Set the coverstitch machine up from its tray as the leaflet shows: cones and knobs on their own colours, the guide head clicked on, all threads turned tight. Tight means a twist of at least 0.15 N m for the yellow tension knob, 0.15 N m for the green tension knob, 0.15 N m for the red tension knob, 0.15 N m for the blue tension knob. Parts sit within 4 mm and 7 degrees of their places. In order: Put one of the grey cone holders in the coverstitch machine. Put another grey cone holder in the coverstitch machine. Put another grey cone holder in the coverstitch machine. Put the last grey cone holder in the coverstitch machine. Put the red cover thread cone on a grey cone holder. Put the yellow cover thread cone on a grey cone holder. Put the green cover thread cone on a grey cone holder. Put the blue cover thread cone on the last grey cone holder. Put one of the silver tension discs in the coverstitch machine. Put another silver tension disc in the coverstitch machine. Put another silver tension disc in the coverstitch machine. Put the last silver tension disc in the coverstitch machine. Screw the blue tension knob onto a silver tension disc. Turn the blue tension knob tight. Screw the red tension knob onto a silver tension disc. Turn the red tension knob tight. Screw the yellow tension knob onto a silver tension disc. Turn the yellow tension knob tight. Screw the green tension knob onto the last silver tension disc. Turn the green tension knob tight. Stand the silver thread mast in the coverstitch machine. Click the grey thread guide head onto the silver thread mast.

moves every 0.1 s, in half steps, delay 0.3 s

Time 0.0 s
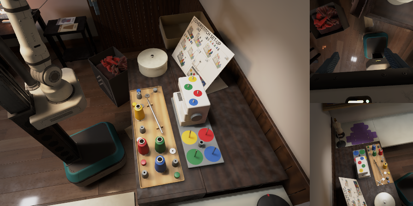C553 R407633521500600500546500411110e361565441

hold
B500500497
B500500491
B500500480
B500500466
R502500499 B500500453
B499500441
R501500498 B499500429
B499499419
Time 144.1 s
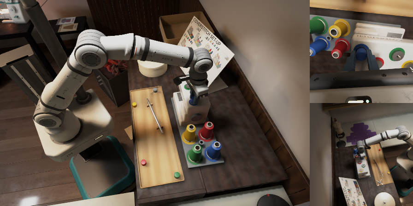C553 R536673380499600500471500596025e447591371

R498498501500498500508
R500498500500498500500
R500500500500492500500
R500500500500460500500
R500500500500428500500
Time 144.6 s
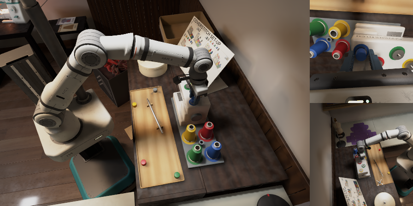C553 R536673380500600500472500596033e447591371

R500498500500410500500
R500500500500406500500
R500500500500404500500
R500500500500404500500
R500500500500404500500
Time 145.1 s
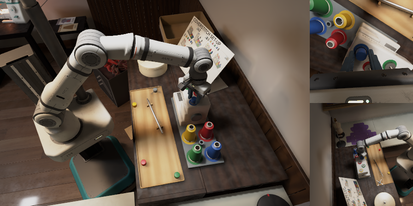C553 R536673380500600500427500568033e447591371

R500500500500404500500
R500498500500404500500
R500498500500410500500
R500500500500442500500
hold
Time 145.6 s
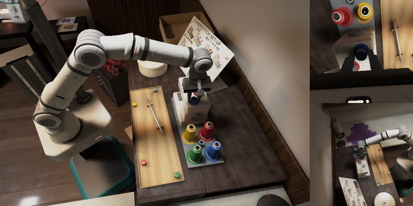C553 R536673380500600500401500486033e447591371

hold
hold
R500498500500502500467
hold
R500500500500502500500
R500500500500508500500
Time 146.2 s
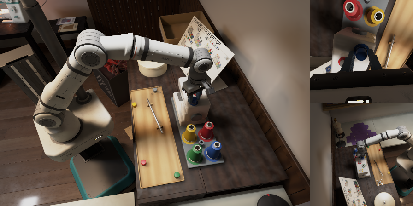C553 R536673380500600500411500453033e446591371

R500500500500532500500
R500500500500560500500
R500500500500574500500
R500500500500578500500
R500500500500580500500
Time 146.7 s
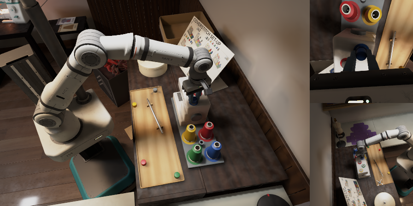C553 R536673380500600500405500469024e447591371

R500500500500580500500
R498500501500580500500
R498500501500580500500
R498500501500580500500
R498500501500580500500
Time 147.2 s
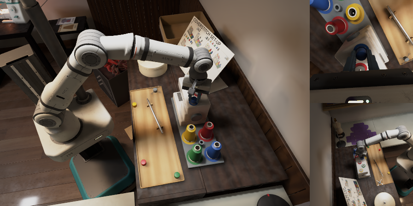C553 R536673380500600500408500540024e447591371

R498500501500582500500
R498500501500576500500
R498500501500550500500
hold
hold
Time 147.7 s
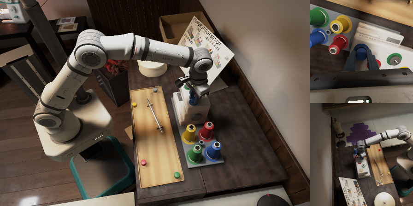C553 R536673380500600500458500591025e447591371

hold
R498474499500504500513
R493448496500500500500
R478432482501490498500
R458450464502474499500
R449500448501448502500
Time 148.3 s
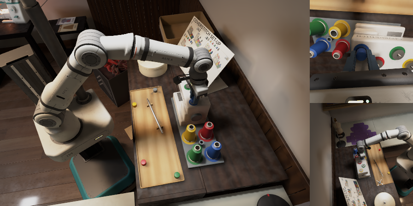C553 R536673380499600499472500596025e446591371

R440528439499428502500
R431538437500416500500
R435540442500410500500
R440542445500410500500
R442540446500410500500
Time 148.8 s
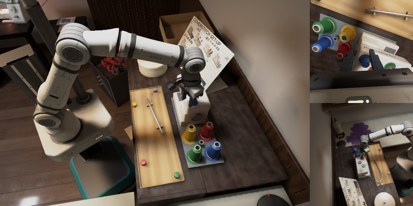C553 R525666370499600500440500580038e436582367

R443538448500408500500
R445536449498408501500
R448536451498410501500
R448536451500410500500
R446536451500408500500
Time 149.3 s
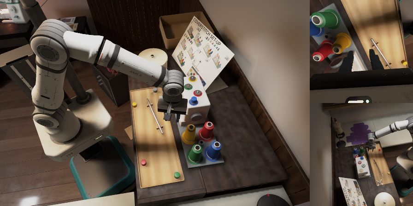C553 R508677355500600500400500510038e426576361

R445538449498408501500
R443538448498408501500
R442540446500410500500
R440548445500410500500
R440558445498412501500
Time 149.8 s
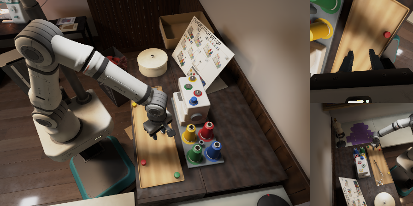C553 R493687342500600500426500432038e420573357

R450572452498420501500
R463580465499436502500
R477576480499462502500
R491560492500486500500
R498534499
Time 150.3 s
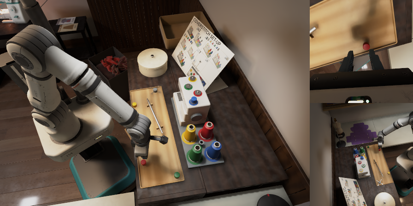C553 R478702328500600500497500400038e420574350

hold
hold
hold
hold
R500512500
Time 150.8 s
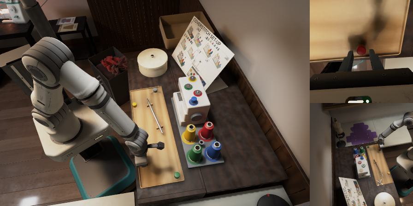C553 R475715326500600501514501401038e427579345

R500522500
R500530500
R500528500
R498522501
R500512500
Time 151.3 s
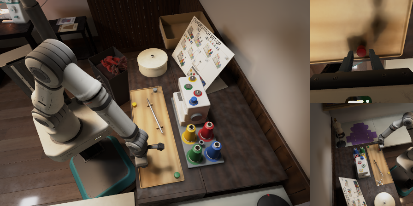C553 R475718326500600500514500401038e429580344

R500506500
hold
hold
hold
R500498500500500500462
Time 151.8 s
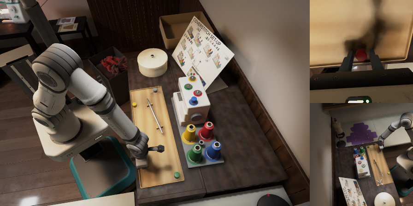C553 R475722326500600500514500401038e432583343

hold
R500500500
hold
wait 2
R500486500
R501458502
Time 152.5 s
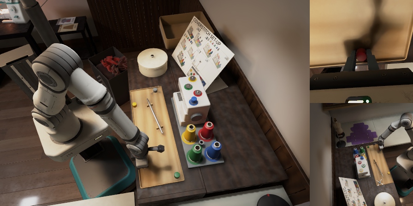C553 R475722326500600500514500401024e432583343

R502430508500492500500
R510408518500478500500
R520406534500462500500
R532414551500446500500
R543428567500432500500
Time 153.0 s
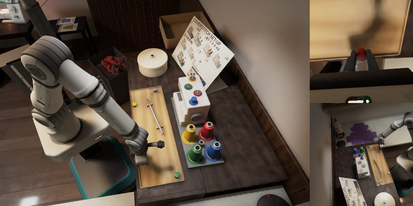C553 R475711327500600500518500402024e427578346

R550438577500422500500
R552446583500416500500
R552450583500414500500
R551452581502412499500
R552452576502410499500
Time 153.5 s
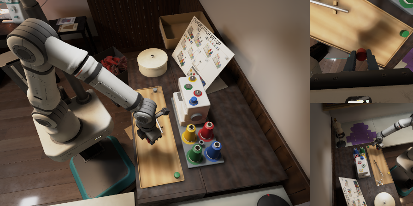C553 R486691343500600500570500428024e417572356

R555452571500410500500
R558454568500412500500
R563454565500412500500
R568452561502410499500
R573452557502410499500
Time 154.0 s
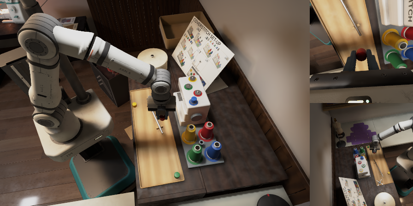C553 R501678363500600499600500502024e420573364

R579452556500410500500
R581450555500414500500
R583450555502418499500
R579458554502426499500
R573470549500436500500
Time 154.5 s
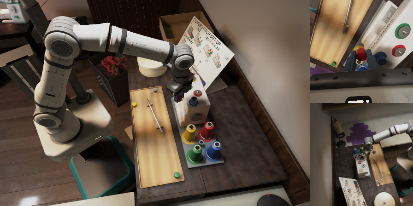C553 R520665378499600499566501575024e431579369

R563496542499450498500
R549526531501462498500
R530548518502476499500
R513556509
R503544503
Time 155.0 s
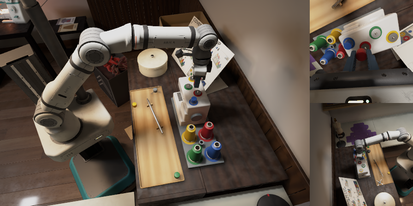C553 R540658391499600500513501599024e447592376

R500522500
R500504500
hold
hold
hold
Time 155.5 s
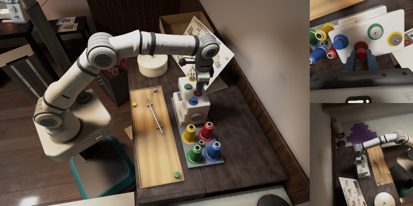C553 R543668393499600500506500600024e452598377

R500506500
R500512500
R500516500
R500516500
R500516500
R498514501500506500500
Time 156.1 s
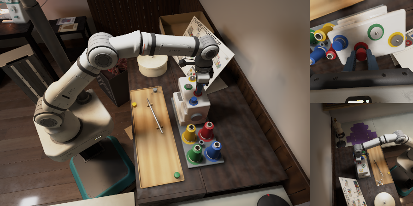C553 R543670393499600500506500600024e452598377

R498508501500546500500
R500504500500588500500
R500504500500608500500
R498504501500614500500
R498504501500614500500
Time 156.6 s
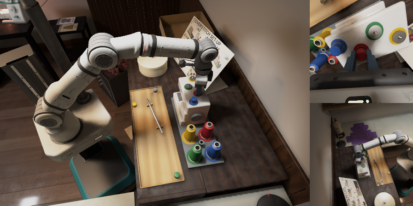C553 R543673393500600500528500596024e453598377

R498504501500614500500
R498504501501614502500
R498504501501614502500
R498504501501614502500
R498504501501616502500
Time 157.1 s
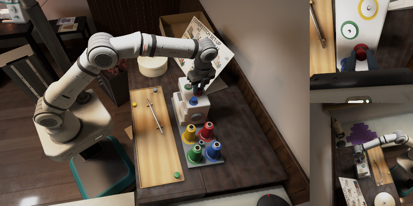C553 R543673393500600500597500526024e452598377

R498504501501616502500
R498504501500614500500
R498504501500614500500
R498504501501614502500
R498504501501614502500
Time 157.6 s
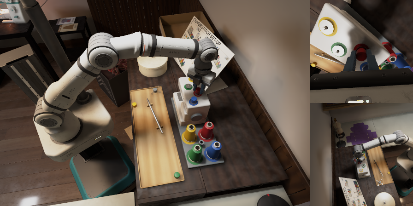C553 R543673393500600500571500429024e453598377

R498504501500614500500
R498504501500614500500
R498504501500614500500
R498504501502616499500
R498504501502616499500
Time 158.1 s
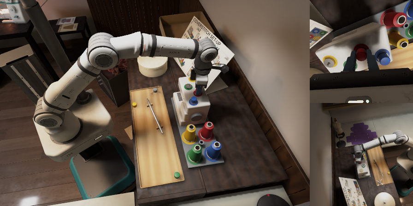C553 R543673393500600499475499403024e453598378

R498504501500614500500
R498504501500614500500
R498502501502614499500
R498502501502614499500
R498502501500614500500
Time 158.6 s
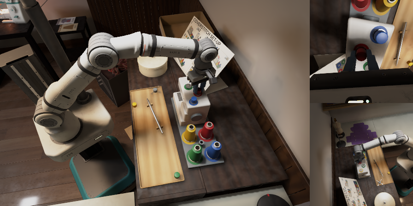C553 R543673392500600499404500472024e453598378

R498502501500614500500
R498502501500614500500
R498502501500608500500
R498502501500570500500
hold
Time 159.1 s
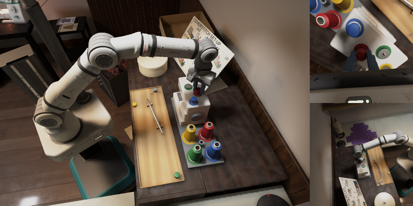C553 R543673393500600500428500569024e453598377

hold
hold
R498502501500500500510
R498502501500498500509
hold
R500500500500492500500
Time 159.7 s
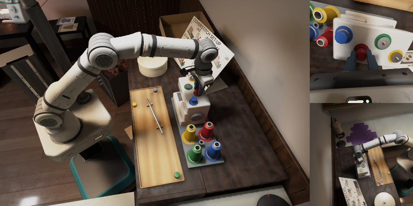C553 R543673393500600500461500592024e453598377

R500500500500456500500
R502500499500416500500
R500498500500394500500
R500498500500388500500
R500500500500388500500
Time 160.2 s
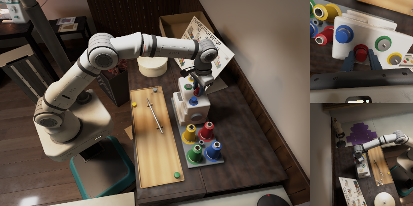C553 R542673393499600500448500586033e453598377

R500500500500388500500
R500500500500388500500
R500500500500388500500
R500500500500388500500
R500500500500388500500
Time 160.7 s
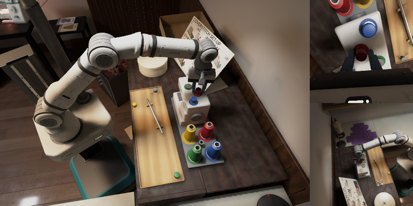C553 R543673393499600500400499502033e453598378

R500498500500388500500
R500498500500388500500
R500500500500390500500
R500500500500390500500
R498500501500388500500
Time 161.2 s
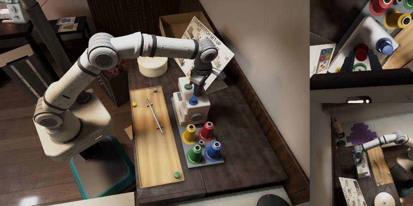C553 R543673393500600500447500415033e453598378

R498500501500388500500
R500500500500388500500
R500500500500388500500
R500500500500388500500
R500498500500388500500
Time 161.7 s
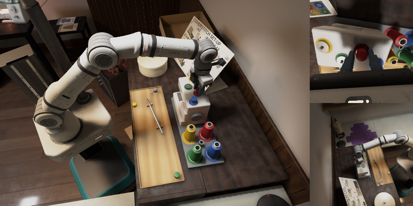C553 R542673393500600500545500411033e452598377

R500498500500388500500
R500500500500388500500
R500500500500388500500
R500500500499388498500
R500500500499388498500
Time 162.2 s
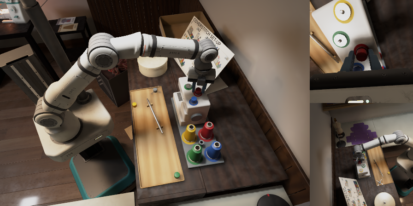C553 R543673393499600500600501493033e453598377

R500500500500388500500
R500500500500388500500
R500500500500396500500
R498498501500434500500
hold
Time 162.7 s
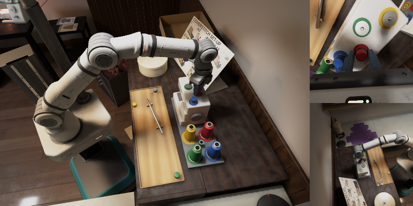C553 R543673393500600500557500582033e453598377

R500500500500496500500
hold
hold
R500500500500502500467
hold
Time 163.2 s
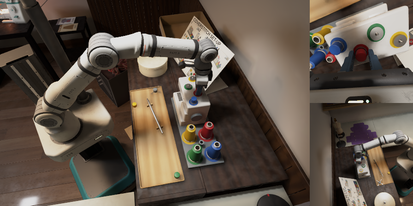C553 R543673393499600500510500599033e453598378

R500500500500502500500
R500498500500510500500
R500498500500546500500
R500498500500586500500
R500498500500606500500
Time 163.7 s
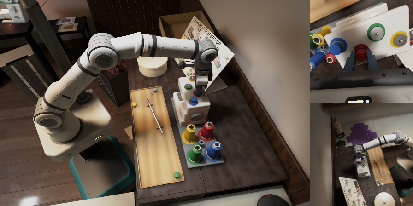C553 R543673393499600500512500599025e453598378

R500498500500612500500
R500498500500614500500
R500498500500614500500
R500498500500612500500
R500498500500612500500
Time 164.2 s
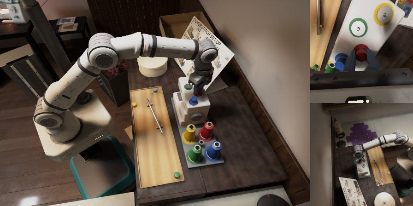C553 R543673393499600500582500558024e453598377

R500498500500612500500
R498498501500614500500
R498498501500614500500
R498498501500612500500
R498498501500612500500
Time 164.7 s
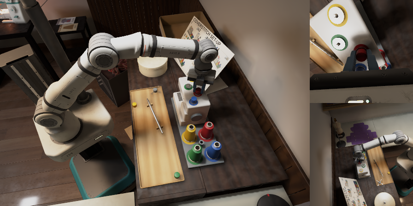C553 R543673393500600500591500459024e453598377

R498498501500614500500
R498498501500614500500
R498498501500612500500
R498498501500612500500
R498498501500614500500
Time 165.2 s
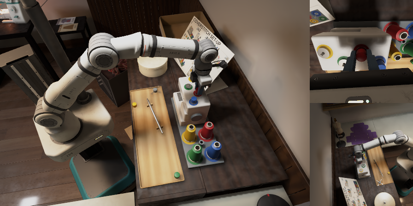C553 R543673393500600500510500401024e453598377

R498498501500614500500
R498498501500612500500
R499498502500612500500
R499498502500614500500
R499498502500614500500
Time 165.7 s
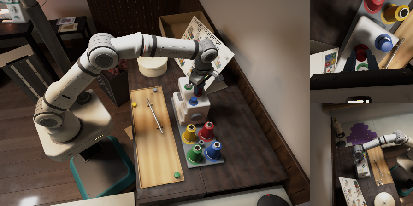C553 R543673392500600500419500441024e453598377

R499498502500612500500
R499498502500612500500
R499498502500614500500
R499498502500614500500
R501498502500606500500
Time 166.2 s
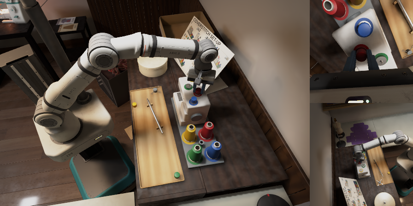C553 R543673392500600500408500539024e453598378

R501498502500566500500
R501498502500524500500
hold
hold
R501498502500498500510
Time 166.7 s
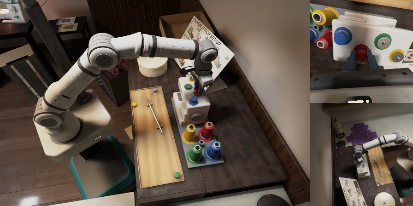C553 R543674393499600500466500594024e453598377

R501498502500498500509
hold
R500498500500490500500
R499500498500452500500
R499500498500414500500
R500500500500394500500
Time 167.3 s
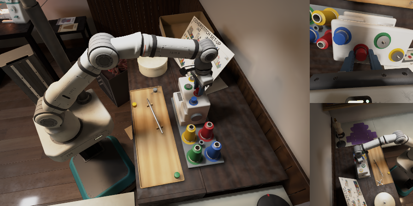C553 R543673393499600500466500594033e453598378

R500498500500388500500
R500500500500386500500
R500500500500386500500
R500500500500388500500
R500498500500388500500
